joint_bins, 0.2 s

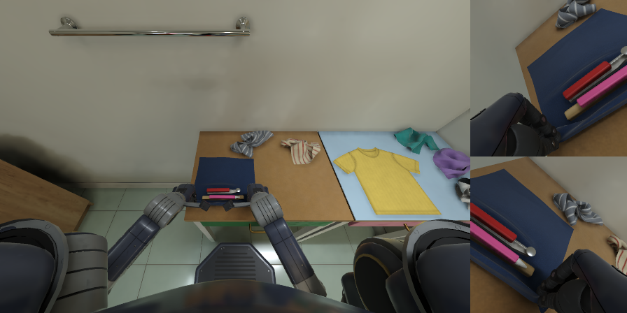R joints 6 -18 -38 120 -26 -76 28, 324 -65 817, -8 0 -100, 100 0 -8, 0, tips 15 40 126, 24 50 126, 5 49 126, -10 43 56, -22 42 51. L joints -64 -34 36 126 0 -71 38, 324 174 817, -8 -1 -100, -100 0 8, 0, tips 15 -42 125, 24 -47 125, 4 -46 124, -10 -43 56, -22 -42 51. Torso joints 595. Base. Head 0 54. Camera 104 1 1447, 58 0 -81, 0 -100 0

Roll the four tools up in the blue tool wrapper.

132 143 124 125 139 111 128 0 128 128 128 128 128 128 128 128 128 128 128 128 128 128 128 120 142 146 125 139 111 114 0 128 128 128 128 128 128 128 128 128 128 128 128 128 128 128 128 128 128 128 128 128
